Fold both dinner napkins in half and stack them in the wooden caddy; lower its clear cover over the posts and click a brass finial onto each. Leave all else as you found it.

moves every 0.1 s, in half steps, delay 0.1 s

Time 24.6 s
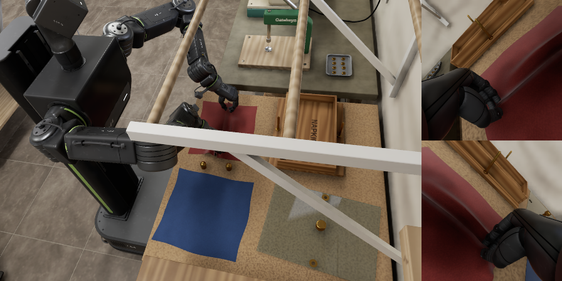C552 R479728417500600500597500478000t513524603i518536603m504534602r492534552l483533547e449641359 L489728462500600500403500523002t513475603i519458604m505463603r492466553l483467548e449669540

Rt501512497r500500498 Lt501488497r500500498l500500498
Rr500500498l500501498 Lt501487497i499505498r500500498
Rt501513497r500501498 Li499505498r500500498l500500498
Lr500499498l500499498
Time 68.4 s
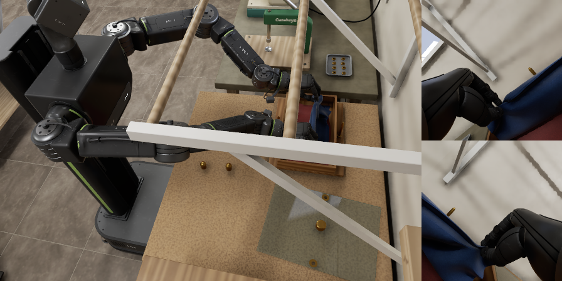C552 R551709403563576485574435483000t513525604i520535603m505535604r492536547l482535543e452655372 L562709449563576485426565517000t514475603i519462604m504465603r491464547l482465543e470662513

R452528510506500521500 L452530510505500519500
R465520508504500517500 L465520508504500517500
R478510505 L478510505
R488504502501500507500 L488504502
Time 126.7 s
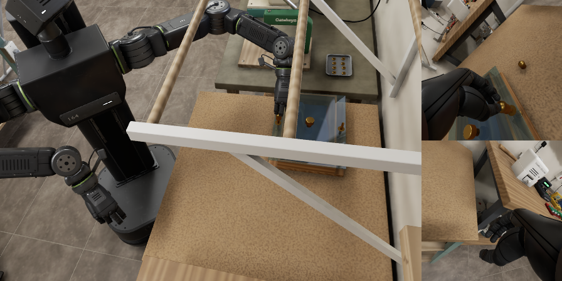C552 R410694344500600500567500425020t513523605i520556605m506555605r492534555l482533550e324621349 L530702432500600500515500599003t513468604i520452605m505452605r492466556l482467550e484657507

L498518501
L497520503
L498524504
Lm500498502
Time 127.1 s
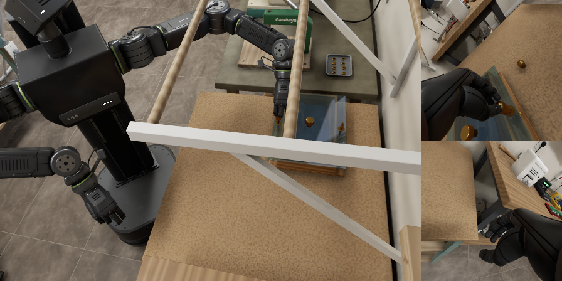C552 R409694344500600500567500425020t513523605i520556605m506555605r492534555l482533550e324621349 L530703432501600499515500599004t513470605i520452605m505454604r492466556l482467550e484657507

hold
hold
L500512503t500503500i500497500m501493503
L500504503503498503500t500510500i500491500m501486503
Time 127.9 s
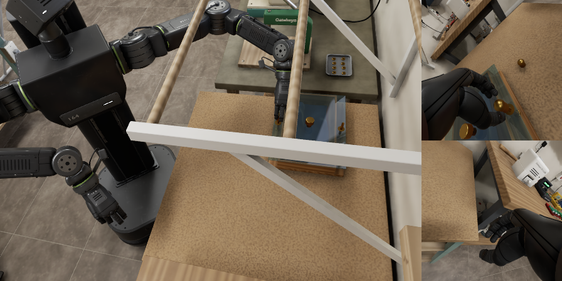C552 R410694344500600500567500425020t513523605i520556605m506555605r492534555l482533550e324621349 L530703432500600500514500599035t513485604i520440605m506434606r492466556l482467550e484657507

L496492501t500497500m500506499
L498498501
L498508501
L498520501
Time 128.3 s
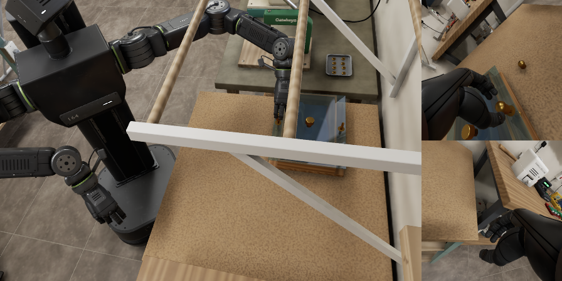C552 R410694344500600500567500425020t513523605i520556605m506555605r492534555l482533550e324621349 L530703432500600500514500599030t513482604i520440605m506439605r492466556l482467550e484657507

L497530500
L497532500
L498524501
hold
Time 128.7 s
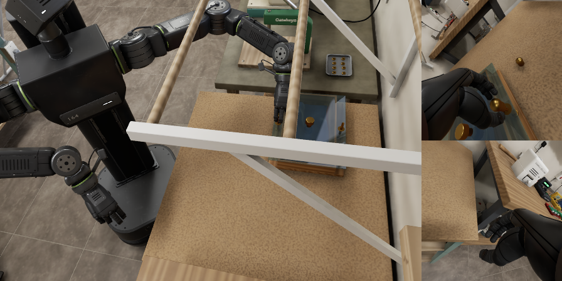C552 R410694344500600500567500425020t513523605i520556605m506555605r492534555l482533550e324621349 L530708432499600500514500599030t513482604i520440605m506440605r492466556l482467550e484657507

hold
hold
L496498501
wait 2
Lt500497500i500504500m500505500
hold
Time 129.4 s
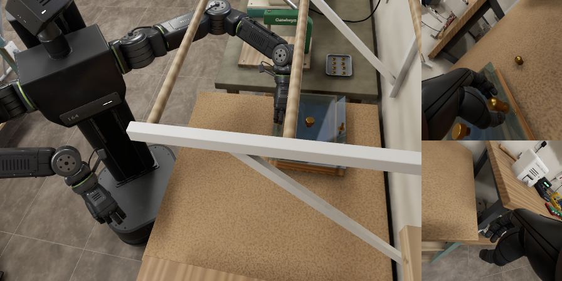C552 R410694344500600500567500425020t513523605i520556605m506555605r492534555l482533550e324621349 L530708432500600500514500599030t513482604i520440605m506440605r492466556l482467550e484657507

Lt500497500i500505500m500505500
Lt500497500i500505500m500505500
Lt500497500i500505500m500505500
Lt500497500i500505500m500505500
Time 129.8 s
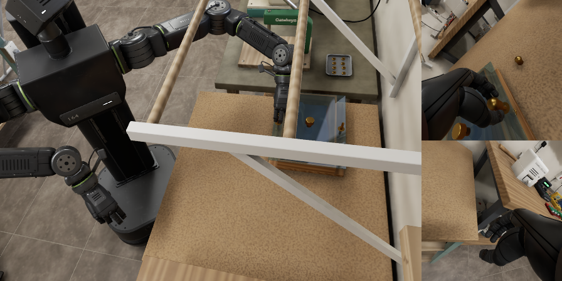C552 R410694344500600500567500425020t513523605i520556605m506555605r492534555l482533550e324621349 L530708432500600500514500599019t513478604i520446605m506447605r492466556l482467550e484657507

Lt500497500i500505500m500501500
Lt500497500i500505500
Lt500501500
Lt500497499i499502499m500504498r500500499
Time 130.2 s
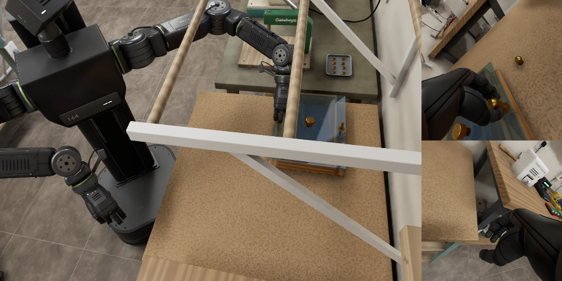C552 R410694344500600500567500425020t513523605i520556605m506555605r492534555l482533550e324621349 L530708432500600500514500599015t513476604i520450606m506448606r492466556l482467550e484657507

Lt500492498i499503498m499507497r500500497l501500498
L498498501t500493498m499505498
Lt500493499i499504499
Li499504499r500500498l500500498
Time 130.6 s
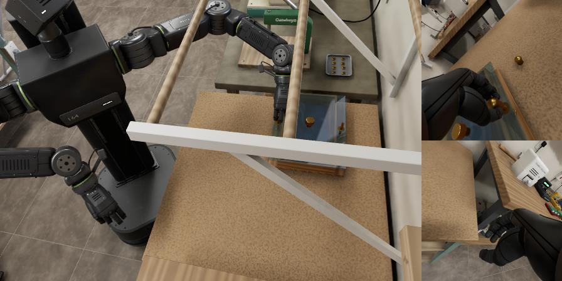C552 R410694344500600500567500425020t513523605i520556605m506555605r492534555l482533550e324621349 L530708432499600500514500599013t513475604i520450605m505449605r492466553l482467548e484657507

Lr500500498
Lr500500498l500500498
hold
Lt500494498r500500498l501499498
hold
L498494501
L498492501r500499498l500500498
hold
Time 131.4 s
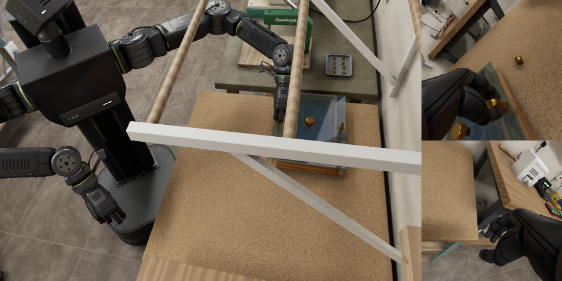C552 R410694344500600500567500425020t513523605i520556605m506555605r492534555l482533550e324621349 L530708432499600500514500599013t513475604i520450605m505449605r492466549l483466545e484657507

Lt500493498i499505498m500505498l500499499
Lt500491498m500506498r500499499
Lt500490497i499506498
Ll500500499
Lr499499499
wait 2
Lt500495499i499503499m500503499
Lt500499500i500499500m500501500r501500500
Lt500501500m500499500
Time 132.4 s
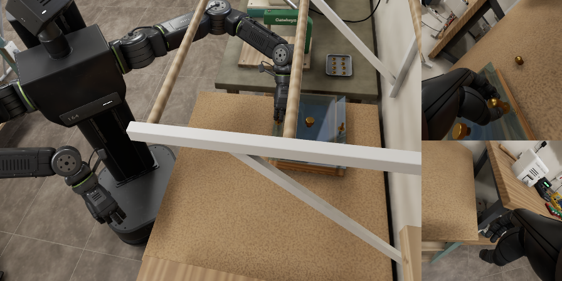C552 R410694344500600500567500425020t513523605i520556605m506555605r492534555l482533550e324621349 L530708432500600500514500599014t513475604i520449606m505449606r491464547l482465542e484657507

L497494500t500501500i500499500m500498500
Lt500502500i500498500m500498500
Lt500502500i500497500m500497500
Lt500509499i500490499m500491499r500502502l500501503
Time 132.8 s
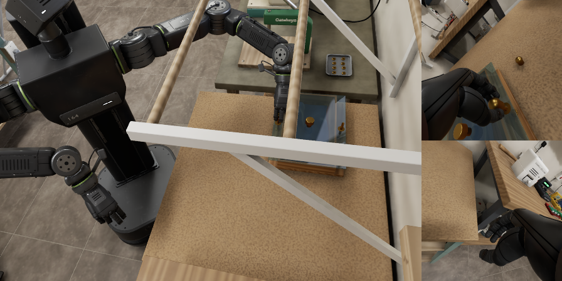C552 R410694344500600500567500425020t513523605i520556605m506555605r492534555l482533550e324621349 L530707432500600500514500599019t513478604i520447606m505446606r492464547l482465542e484657507

Lt500511500i500488500m500489499r500502505
Lt500508500l500501505
Lt500502500r499500503l500501503
Lr499500502
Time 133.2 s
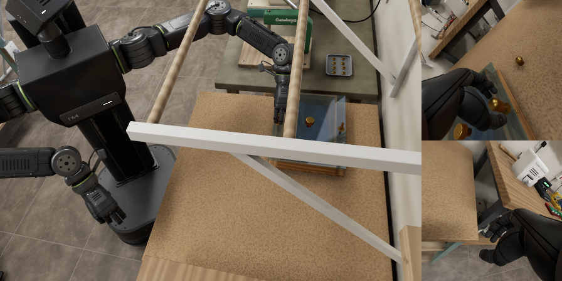C552 R410694344500600500567500425020t513523605i520556605m506555605r492534555l482533550e324621349 L530707432500600500514500599039t513487604i520435606m505435605r492466552l482467547e484657507

Ll500500501
Lr500500502l500500501
Ll501500501
L498490501r500500502l501500501
L498474501r500500502l500500501
L489464493l500500501
L472462479l500500501e497506503
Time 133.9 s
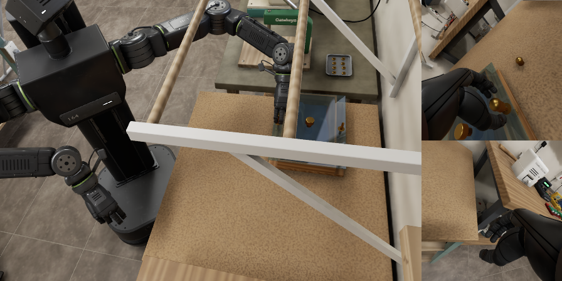C552 R410694344500600500567500425020t513523605i520556605m506555605r492534555l482533550e324621349 L530706432500600500514500599038t513486604i520435606m505435605r492466555l482467549e484657507

L450480460
L431512443
L416540431
L409556425
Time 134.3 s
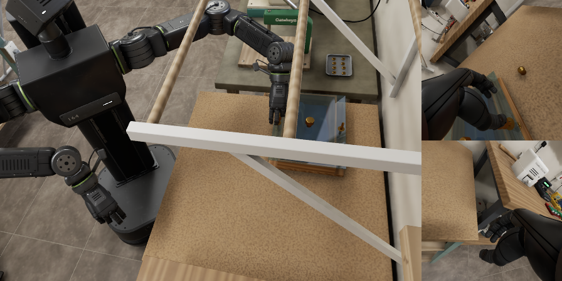C552 R410694344500600500567500425020t513523605i520556605m506555605r492534555l482533550e324621349 L522704425500600501514499599038t513486604i520435606m505435605r492466556l482467550e484657507

L409558425
L412554429
L423546439
L438536452
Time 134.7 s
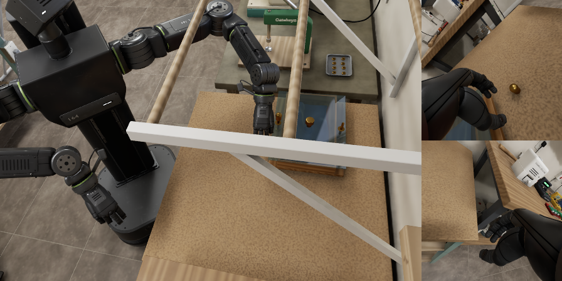C552 R410694344500600500567500425020t513523605i520556605m506555605r492534555l482533550e324621349 L509713413500600501514499599038t513486604i520435606m505435605r492466556l482467550e487656502

L458524467
L476514483
hold
L494500499
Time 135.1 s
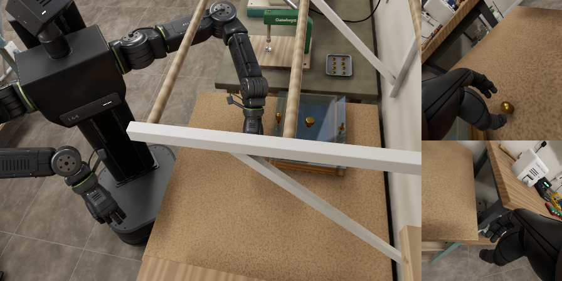C552 R410694344500600500567500425020t513523605i520556605m506555605r492534555l482533550e324621349 L503717408500600501514499599038t513486604i520435606m505435605r492466556l482467550e488656500

hold
hold
L497510500
L498522501499500498500
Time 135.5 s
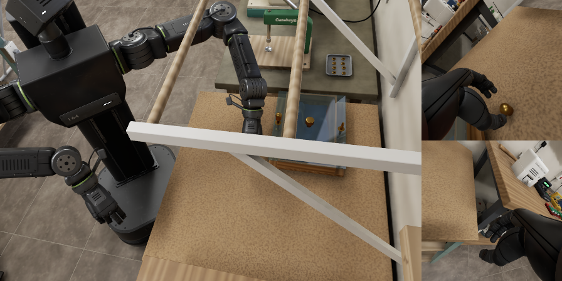C552 R410694344500600500567500425020t513523605i520556605m506555605r492534555l482533550e324621349 L502718408500600500514500599038t513486604i520435606m505435605r492466556l482467550e488656499

L498532501
L498536501
L497536500
L496534501
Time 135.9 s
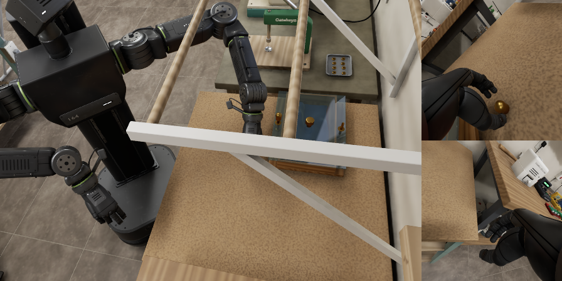C552 R410694344500600500567500425020t513523605i520556605m506555605r492534555l482533550e324621349 L502723408500600500514500599038t513486604i520435606m505435605r492466556l482467550e488656499

L498524501
L498512501
hold
hold
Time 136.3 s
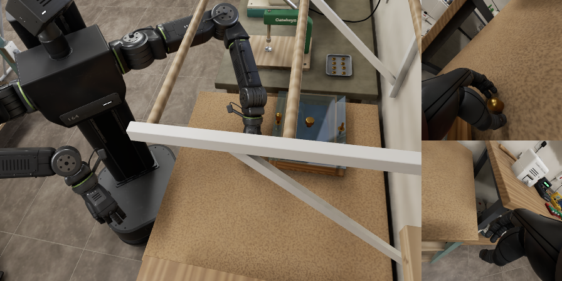C552 R410694344500600500567500425020t513523605i520556605m506555605r492534555l482533550e324621349 L502727408500600500514500599038t513486604i520435606m505435605r492466556l482467550e489656497

hold
Lt500496500i499506499m500505500
hold
Lt500496500i500506500m500505500
Lt500496500i500504500m500505500
Li500504500m500505500
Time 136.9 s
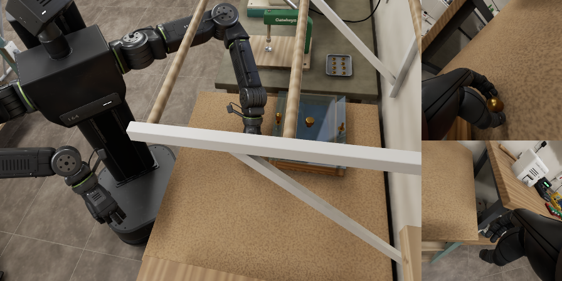C552 R410694344500600500567500425020t513523605i520556605m506555605r492534555l482533550e324621349 L502727408500600500514500599029t513482604i520441605m505440605r492466556l482467550e489656497

Lt499497500i500505500m500505500
Lt499497500m500505500
Lt500496500i500504500m500505500
Lt500496500i500505500m500505500
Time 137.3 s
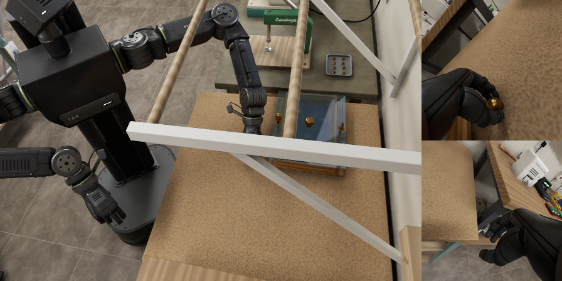C552 R410694344500600500567500425020t513523605i520556605m506555605r492534555l482533550e324621349 L502727408500600500514500599021t512479604i520446605m505446605r492466556l482467550e489656497

Lt500496500m500505500
Lt500498500i500505500m500505500
Lt500499500i500501500m500501500
Lt500494498i499502499m500502498r500500499
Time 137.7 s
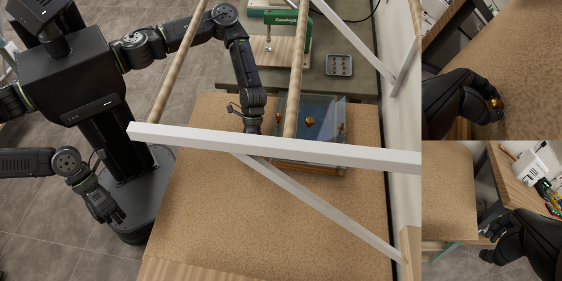C552 R410694344500600500567500425020t513523605i520556605m506555605r492534555l482533550e324621349 L502727408500600500514500599014t513477605i520450606m505450606r492466556l482467550e489656497

Lt501489497i499503498m500504497r500500497l500500498
Lt501487496i499505498m500505497l501500498
Lt501489497
Li499506498m500506497r500500498l501499498
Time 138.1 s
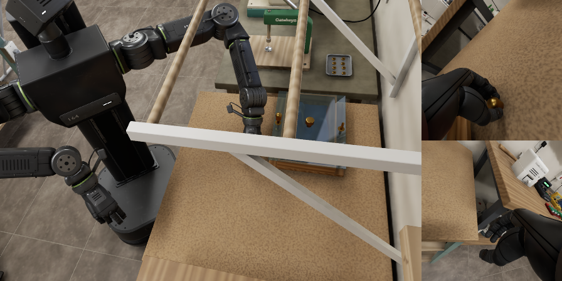C552 R410694344500600500567500425020t513523605i520556605m506555605r492534555l482533550e324621349 L502727408500600500514500599012t513475604i520450605m505451605r492466553l482467548e489656497

Lr500500498
Lr500500498l500500498
hold
Lm500506498r500500498l500500498
hold
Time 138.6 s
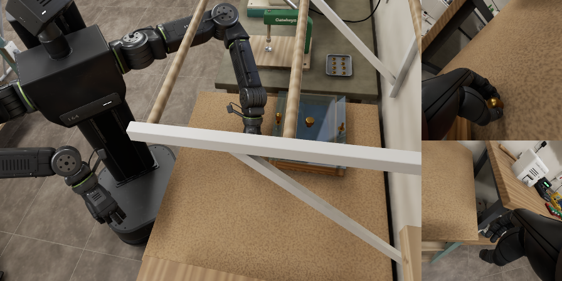C552 R410694344500600500567500425020t513523605i520556605m506555605r492534555l482533550e324621349 L502727408500600500514500599011t513475604i520451605m505451605r492466551l482467546e489656497

L498494501
L498482501r500499498l500499498
L498464501
L507442502
